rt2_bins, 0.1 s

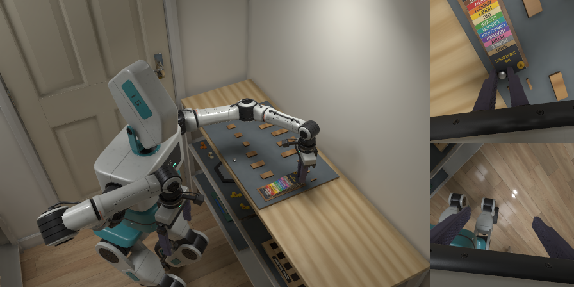R 297 -225 249, 0 0 -100, 0 -100 0, 128. L 576 330 59, 0 0 -100, -51 86 0, 21. Base. Camera 726 -838 1308, -31 67 -68, 92 39 -3

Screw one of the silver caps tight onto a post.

0 128 128 128 128 128 128 0 128 128 128 128 128 172 214 128 128 128
